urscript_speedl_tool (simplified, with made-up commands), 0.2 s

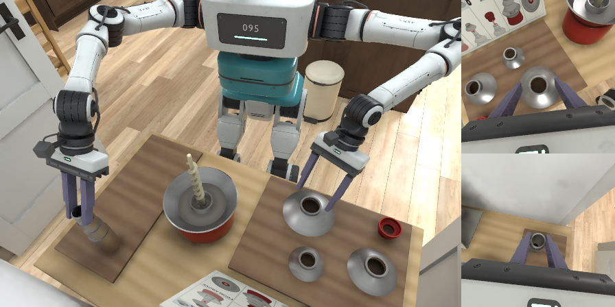R -386 603 312, -20 85 -49, -92 1 39, 35. L 187 708 408, -34 88 -32, -69 0 72, 84. Base. Camera 1587, -5 78 62, 100 6 0

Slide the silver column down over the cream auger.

right: speedl(in_tool([0.071, -0.020, -0.146, 0.03, 0.02, -0.06]), a=5)
right: rq_move(204)
left: speedl(in_tool([0.000, 0.000, 0.000, 0.00, 0.00, 0.00]), a=5)
left: rq_move(88)
set_base([0.000, 0.000, 0.00])
